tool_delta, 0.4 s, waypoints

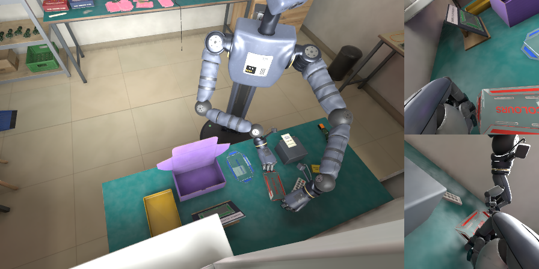R 416 993 437, 18 93 -31, 39 -36 -85, 0, tips 21 44 80, 17 49 125, 6 44 74, -10 41 66, -22 39 60. L 450 974 264, -2 99 11, 84 -5 55, 0, tips 22 -44 80, 17 -48 125, 6 -44 74, -10 -40 66, -22 -39 60. Base. Camera 1784, 5 84 54, 100 -6 0

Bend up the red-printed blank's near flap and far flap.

R498497513501499501500t500500500i498509502m500500500r500500500l500500499 L510509511530505499500t500500500i500502500m500500500r500500500l500500499
